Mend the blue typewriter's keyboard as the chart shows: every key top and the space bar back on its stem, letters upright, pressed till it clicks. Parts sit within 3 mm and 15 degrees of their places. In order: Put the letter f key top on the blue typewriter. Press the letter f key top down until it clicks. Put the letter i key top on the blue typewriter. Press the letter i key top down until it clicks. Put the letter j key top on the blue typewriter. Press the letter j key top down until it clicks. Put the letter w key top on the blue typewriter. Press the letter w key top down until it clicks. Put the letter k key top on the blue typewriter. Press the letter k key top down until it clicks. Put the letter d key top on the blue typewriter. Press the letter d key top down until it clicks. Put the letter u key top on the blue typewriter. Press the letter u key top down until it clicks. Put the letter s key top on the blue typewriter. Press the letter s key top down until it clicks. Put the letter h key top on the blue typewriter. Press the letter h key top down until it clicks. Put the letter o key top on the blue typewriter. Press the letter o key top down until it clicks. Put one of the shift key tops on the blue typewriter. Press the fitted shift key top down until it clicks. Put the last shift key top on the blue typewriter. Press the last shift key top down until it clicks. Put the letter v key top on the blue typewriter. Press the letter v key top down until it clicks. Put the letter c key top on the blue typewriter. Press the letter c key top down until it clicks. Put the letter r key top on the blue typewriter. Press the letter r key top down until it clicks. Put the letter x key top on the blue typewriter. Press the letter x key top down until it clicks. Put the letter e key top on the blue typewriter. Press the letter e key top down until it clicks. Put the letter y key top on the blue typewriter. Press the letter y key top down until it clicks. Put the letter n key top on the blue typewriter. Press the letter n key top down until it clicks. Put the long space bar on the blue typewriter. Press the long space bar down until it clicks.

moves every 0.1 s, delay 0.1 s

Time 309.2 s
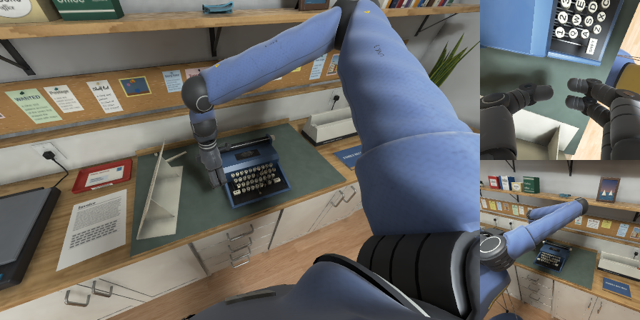C545 R470639362501600500535500406019t500478659i515520660m485520660e565516391 E480545

R464500509500548500500e469492500
R467501520501548500500e474492499
R471500528501546500500e482502501
R474502529501544501500e487513504
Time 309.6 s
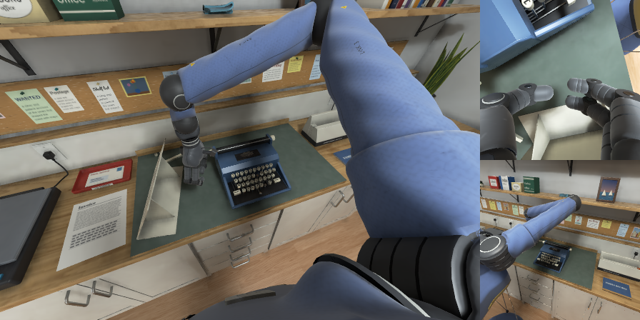C545 R456639369501600500467500406019t500478659i515520660m485520660e553514391 E480545

R475502531501541501500e488514504
R476502530501537500500e483504501
R478503531500528500500e483495498
R480501533501519501500e485495498
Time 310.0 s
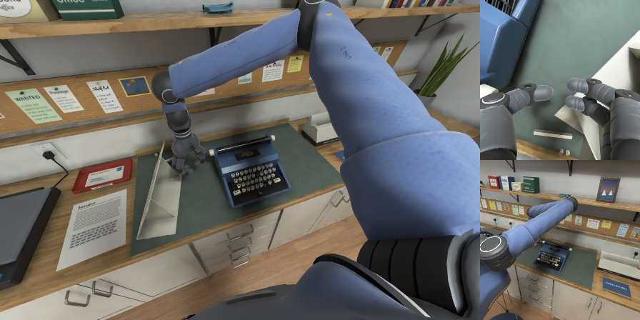C545 R446641382501600499424500435019t500478659i515520660m485520660e545515391 E480545

R484502534501512501500e488503500
R487503534501509500500
R488504535501509500500
R488504534501510501500
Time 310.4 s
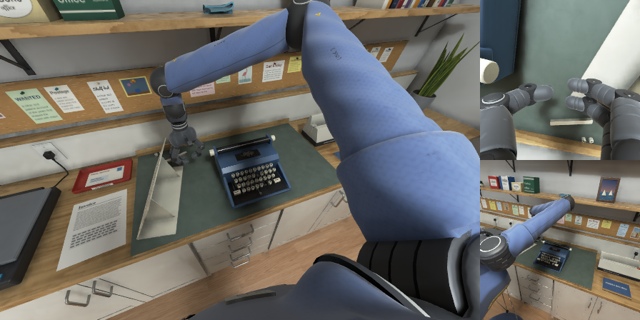C545 R440643397501600499414500449019t500478659i515520660m485520660e540517391 E480545

R488505533501511501500
R489505534501513500500e486510501
R488505534501516500500
R486505534501518500500
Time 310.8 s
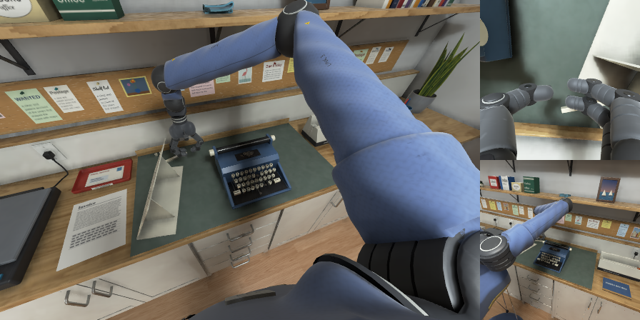C545 R436645410500600499407500463019t500478659i515520660m485520660e537521392 E480545

R484506533501521500500
R483505532501523500500
R483505529501523500500
R482504528501523500500
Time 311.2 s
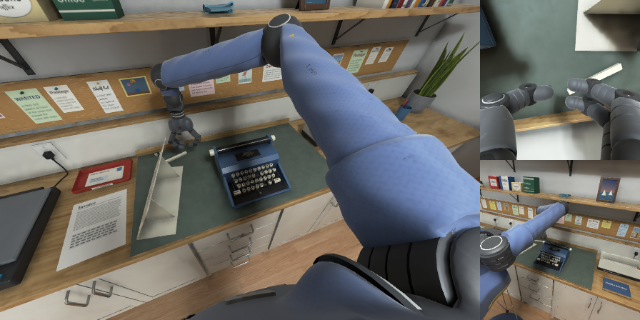C545 R429648426500600499400500497019t500478659i515520660m485520660e527529392 E480545

R477504522501521500500e468517496
R472504515501519500500e464512493
R469503505501515500500e461504490
R468502497502510500500e462502489
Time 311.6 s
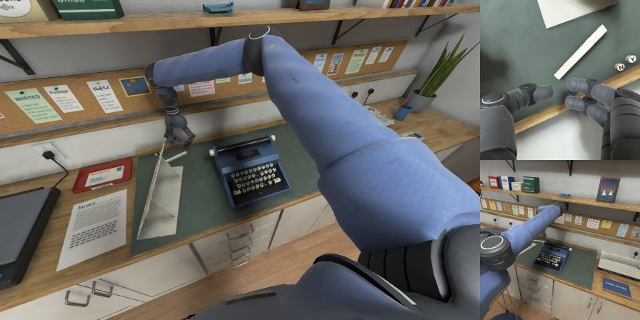C545 R418650433500600499403501525019t500478659i515520660m485520660e513533389 E480545

R468499490e466501489
R471500485501499500500
R472500481500493500500
R473501477500490500500
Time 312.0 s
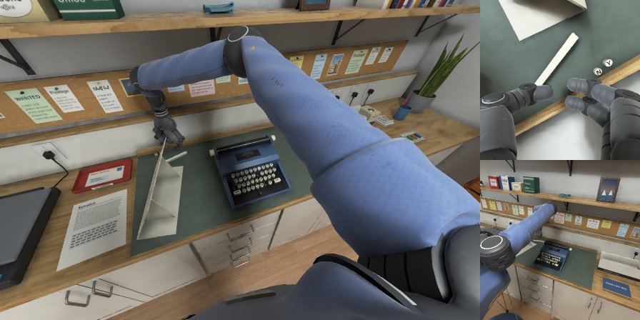C545 R406651428501600500403501525019t500478659i515520660m485520660e501533385 E480545

R477501479500490500500
R484500484501492501500
R491499490500495501500
hold
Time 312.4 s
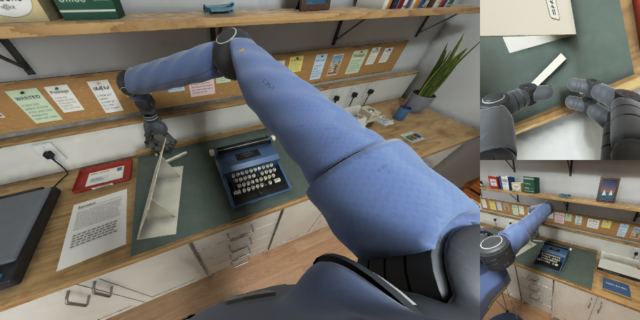C545 R399651422500600500401500513019t500478659i515520660m485520660e497533383 E480545

R499499499500500500500
hold
Rt500497500i500503500m500504500
Rt500489500i500512500m500512500
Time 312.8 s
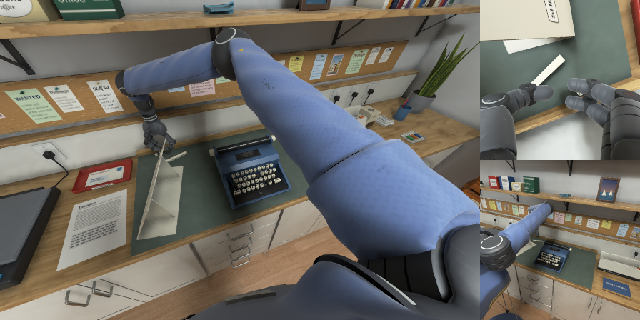C545 R399652422500600500401500513019t500478659i515520660m485520660e496533383 E480545

Rt500484505i500520509m500520509
Rt500481514i500520516m500520516
Rt500474517i500525516m500525516
Rt500472512i500526509m500526509
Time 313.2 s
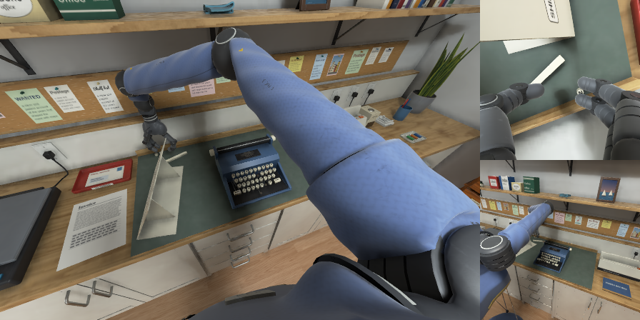C545 R399652422500600500401500513066t500456671i515544675m485544674e496533383 E480545

Rt500471505i500525503m500525503
Rt500472501i500525501m500528501
Rt500470500i500525501m500530501
Rm500521500
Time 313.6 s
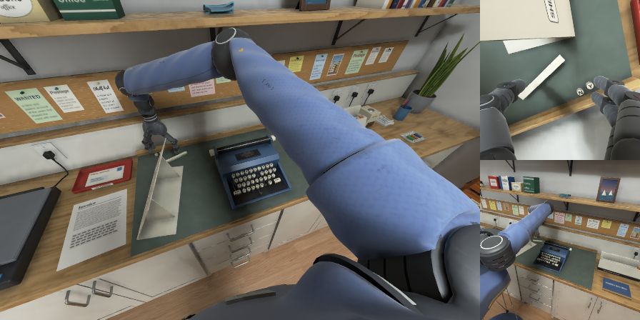C545 R399652422500600500401500513135t500419677i515576679m485578679e496533383 E480545

Ri500513500m500512500
Ri500507500
Ri500505499
R498500497500500496500
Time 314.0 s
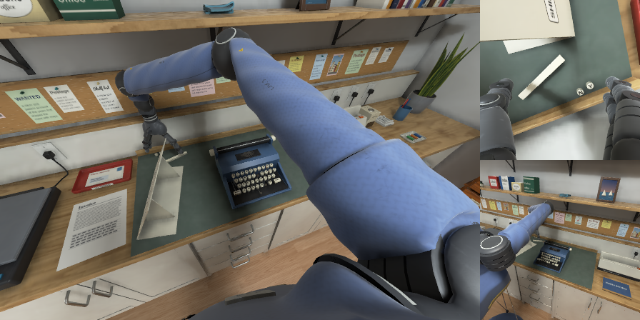C545 R399652422500600500401500513152t500408677i515590678m485591678e496533383 E480545

R496502495499500492500
R494506494499500490500
R493508496499500491500
R495509497499500492500
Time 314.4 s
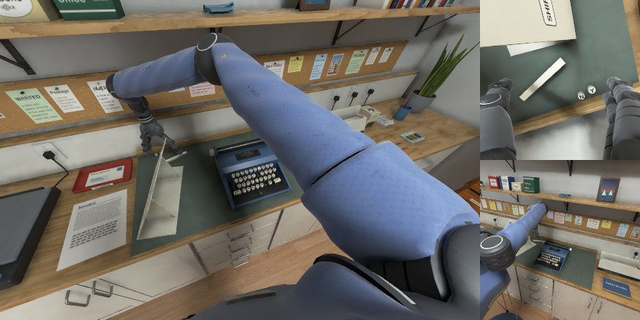C545 R398654421510599498401510513152t500408676i515591678m485591678e486535378 E480545

R496508498500500494500
R497505498
hold
hold
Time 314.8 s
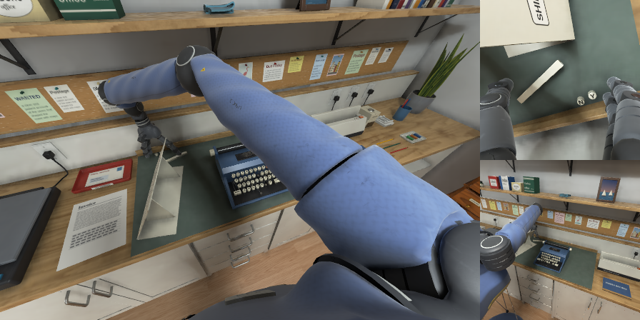C545 R396657420517599498402517513152t500408676i515591678m485591678e474540371 E480545

hold
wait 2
R501499498
hold
hold
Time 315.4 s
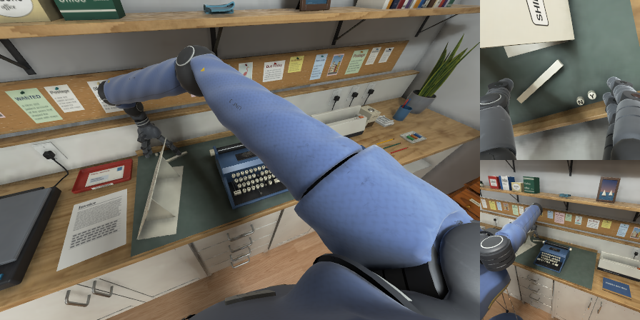C545 R396657420517599498402517513152t500408676i515591678m485591678e474539371 E480545

hold
R500501499502500498500
R500502499504500497500
R500503499
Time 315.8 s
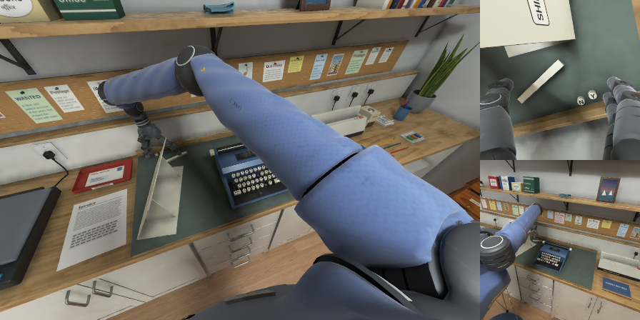C545 R396657420518598500403518513152t500408676i515591678m485591678e472540370 E480545

R502502501
R504502501
R506500502501499500500
R507499502
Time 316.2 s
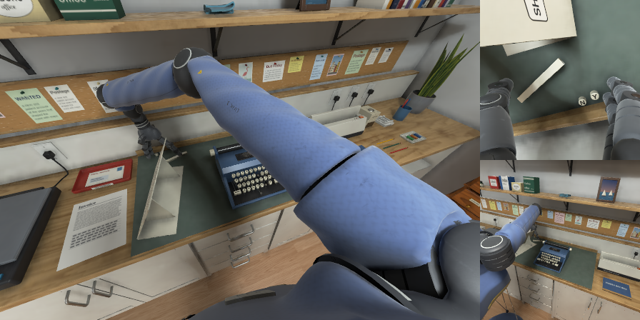C545 R397659421519598502403519514152t500408676i515591678m485591678e473540371 E480545

R507498502500499500500e500499500
R507498502500499500500
R507498501500499500500
R508499501500499500500
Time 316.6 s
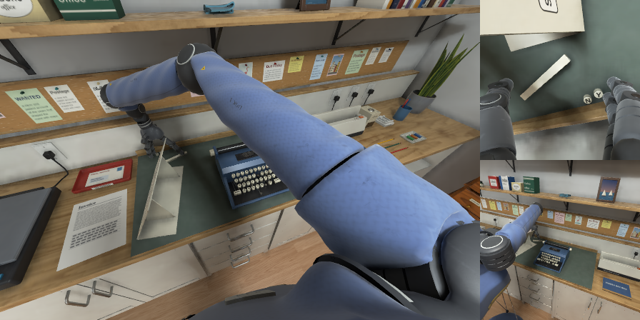C545 R400658423519598502403519512152t500408676i515591678m485591678e476538372 E480545

R507499501500498500500
R506499500
R506499498500499500500
R506498496500499500500
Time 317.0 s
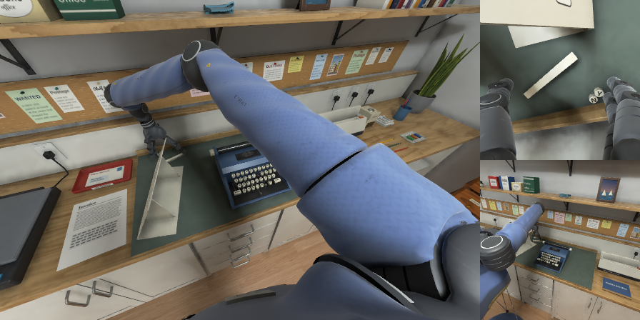C545 R403659423519598503402519510152t500408676i515591678m485591678e479537374 E480545

R506498495
R505498494500499500500
R504499494
R504499494500499500500
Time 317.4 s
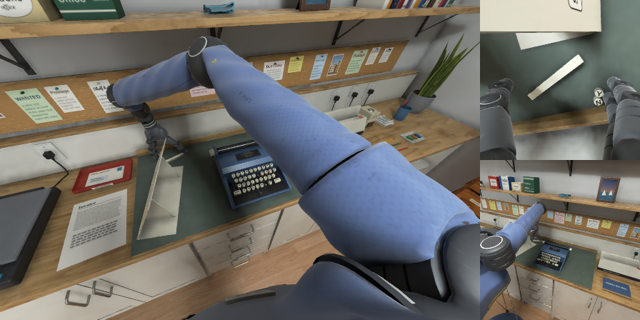C545 R405658422519598503402519509152t500408676i515591678m485591678e482535376 E480545

R503499494500498500500
R501497496
R498495498
R496491499
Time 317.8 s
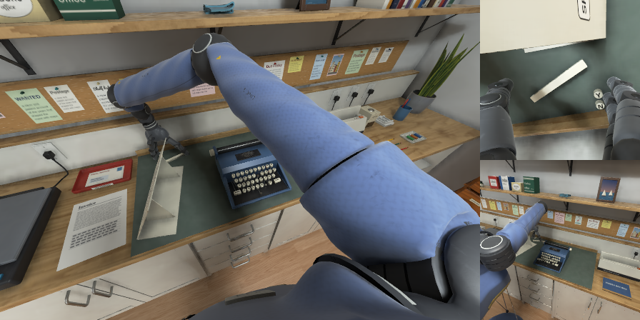C545 R406658421519598503402519507152t500408676i515591678m485591678e484534376 E480545

R495487499
R496490499
R498495499
hold
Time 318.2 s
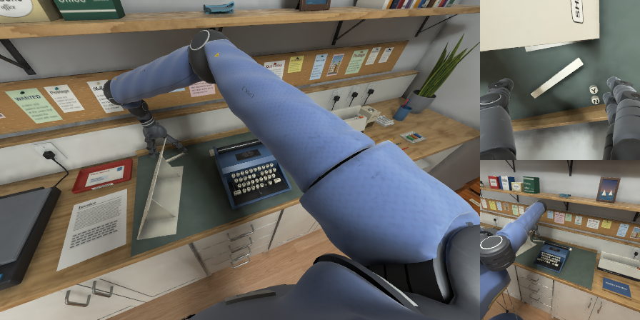C545 R405655421519598503402519507152t500408676i515591678m485591678e483533376 E480545

hold
R499498499500499500500t500505500i500495500m500496499
R498498500500498501500t500512500i500487500m500488499
R497498501500497502500t500512500
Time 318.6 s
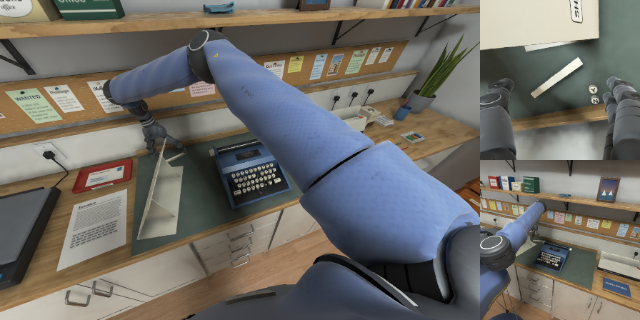C545 R404654421519598503402519506152t500410677i515588678m485588679e482532375 E480545

R497498501500497502500t500510500i500489500m500489500
R496498500500497502500t500508500i500488500m500488500
R496498500499497502500t500506500i500488500m500488500
R496498501499497502500t500506500i500488500m500488500
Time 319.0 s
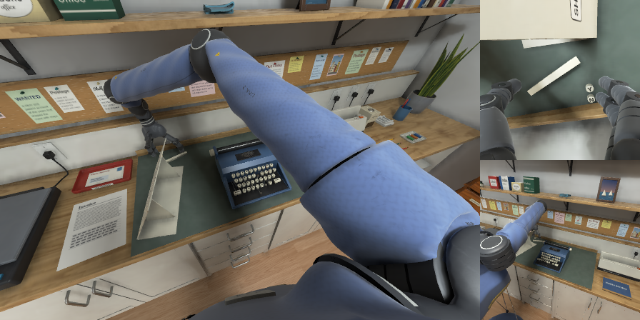C545 R403654422516599504401516502129t500423677i515574678m485575678e483532376 E480545

R497498501500497502500t500506500i500488500m500488500
R497498500500497502500t500507500i500488500m500488500
R496498500500497502500t500508499i500488500m500488500
R496498500500497502500t500509499i500488500m500488500
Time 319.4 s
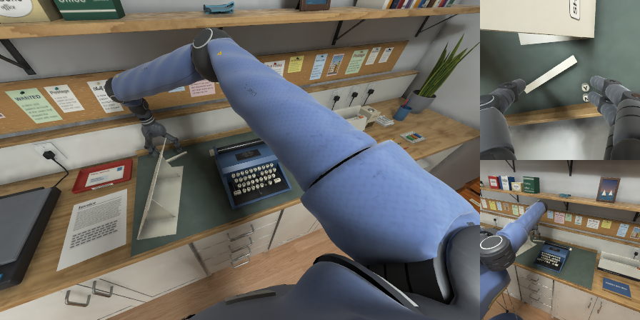C545 R401654422513599503401513497104t500431677i515558678m485558678e485532377 E480545

R496499500500497502500t500509500i500488496m500488497
R496499500499497502500t500509500i500488491m500488492
R496499500499497501500t500510500i500487485m500488486
R496499500500497501500t500510500i500488486m500488485
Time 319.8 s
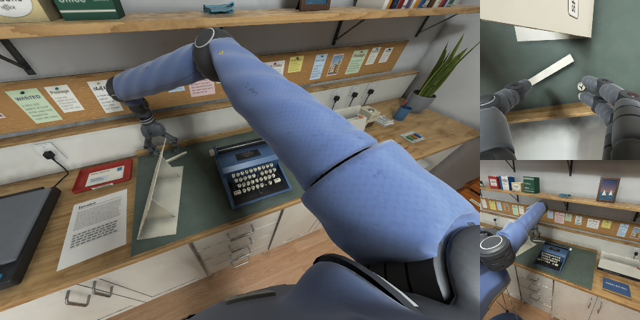C545 R400654423511599503401511493081t500441677i515544674m485545675e485532377 E480545

R496499500500497502500t500510497i500489491m500489490
R496499500500497502500t500512490i500490496m500489495
R496499500500497501500t500512485i500491498m500490498
R496499499500497501500t500512485i500494499m500494499
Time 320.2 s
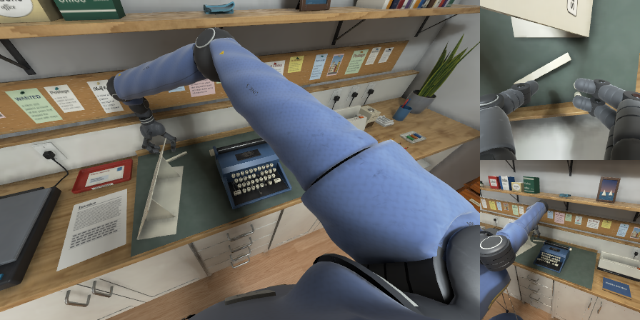C545 R398654423508600503401508488050t500456671i515529661m485529661e485532377 E480545

R496499500499497501500t500510491i500494500m500494500
R496499500499497502500t500508496i500495500m500495500
R496500499500497502500t500507499
R497500499500497501500t500506500
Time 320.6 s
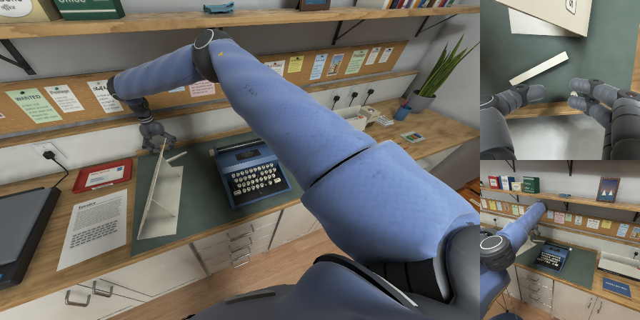C545 R396654424507600502402507484032t500468659i515522660m485523660e485532377 E480545

R496499499500497501500t500506500
R495499500500497501500t500506500
R496500500500497501500t500505500
R496500499499497501500t500501499i500498499m500498499
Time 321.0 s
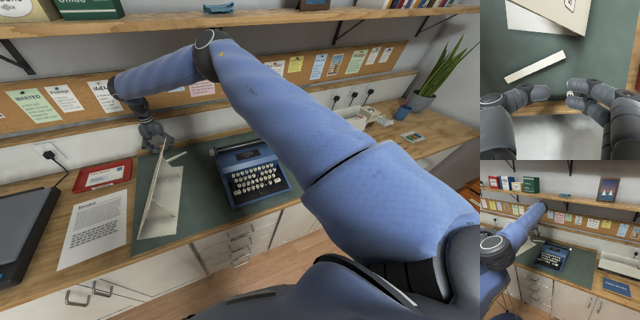C545 R394654424505600502402505479022t500476659i515520660m485520660e485533377 E480545

R497500499499498501500t500502500i500499500m500499500
R497499499500498501500t500501499
R497499499500497501500t500501500i500501500m500501500
R496499499
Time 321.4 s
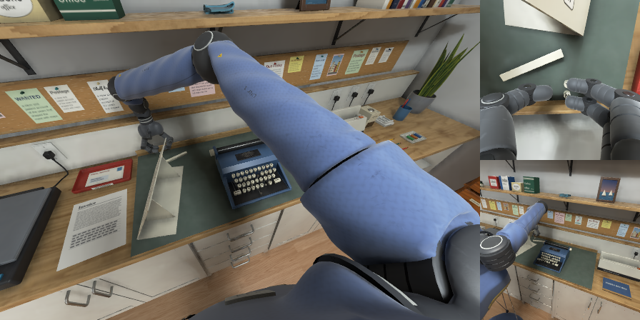C545 R393655424503600501403503475019t500478658i515519660m485519660e485533377 E480545

R496500499500498501500
R497500499500498501500
R498500499500498501500
R497499499500498501500
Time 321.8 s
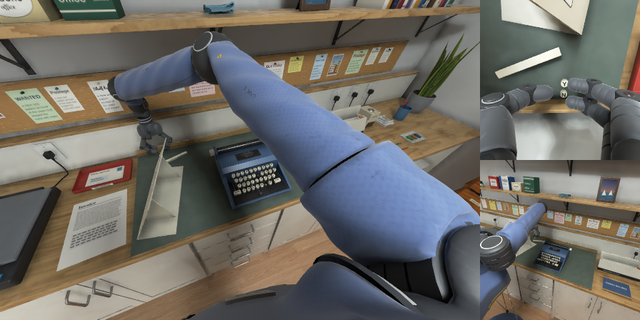C545 R391655424502600501404502472020t500478658i515520660m485520660e484534377 E480545

R497499499500498501500
R497499499500498500500
R498500499499498500500
R497500499
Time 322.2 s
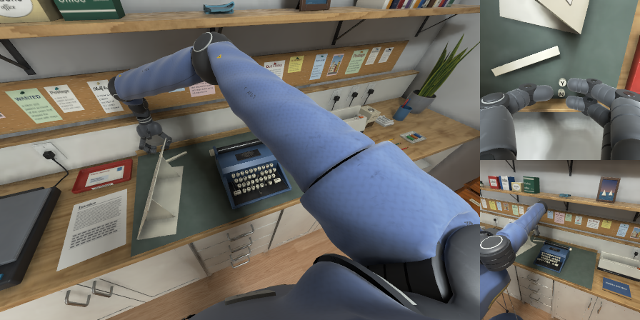C545 R390655425501600501405501470020t500478658i515520660m485520660e483534376 E480545

R498499499500499501500
R498499498500498501500e494501497
R499499499
R498499498
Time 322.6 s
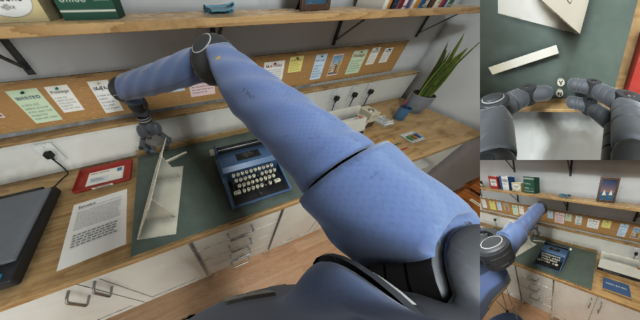C545 R390656425500600500405500467020t500478658i515520660m485520660e483533376 E480545

hold
hold
hold
R500508501
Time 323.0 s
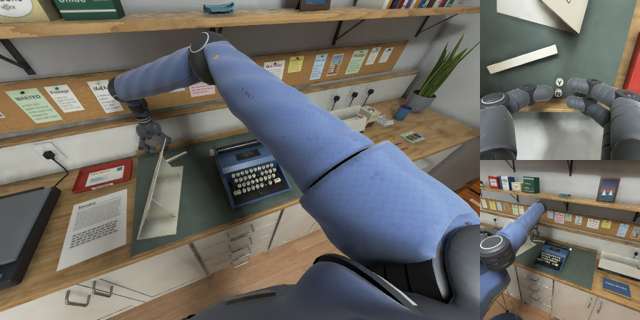C545 R389656425500600500406500467020t500478658i515520660m485520660e483534376 E480545

R499517502
R498521503
R497517504
R499512503
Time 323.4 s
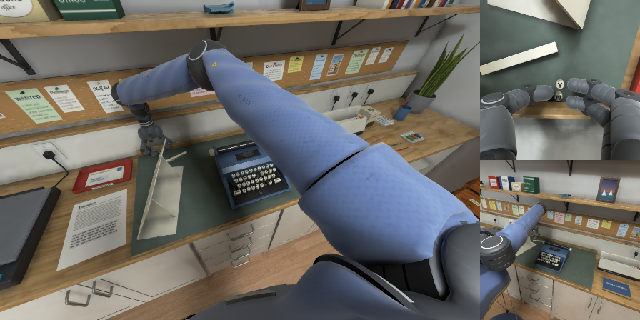C545 R389663426500600500406500467020t500478658i515520660m485520660e480540375 E480545

R500508500
hold
hold
hold
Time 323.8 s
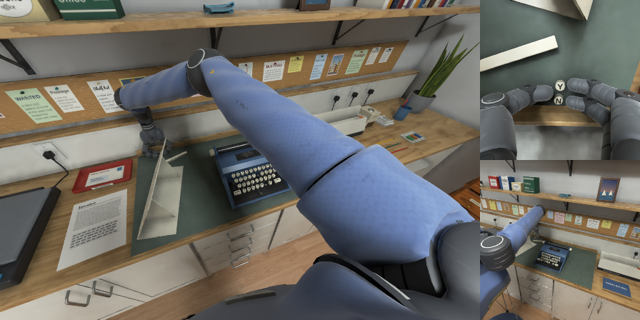C545 R388666427500600500406500467020t500478658i515520660m485520660e480542375 E480545

Rt500505500i500495500m500495500
R500499499
hold
Rt500503500i500496500m500496500
